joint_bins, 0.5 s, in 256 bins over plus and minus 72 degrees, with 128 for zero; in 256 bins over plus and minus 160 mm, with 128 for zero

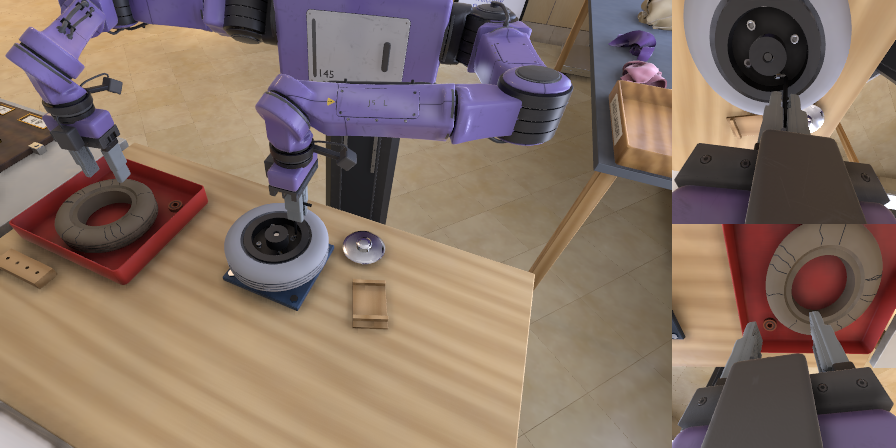R joints 126 86 58 112 -49 -114 62, 430 -420 171, 0 0 -100, 0 -100 0, 56. L joints 94 13 87 97 -53 -106 20, 425 -45 144, 0 0 -100, -99 12 0, 8. Torso joints 712. Base. Camera 888 120 637, -67 -13 -73, -21 98 2

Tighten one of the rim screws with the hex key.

128 128 128 128 128 128 128 153 128 128 128 128 127 129 128 0 128 128 128 128
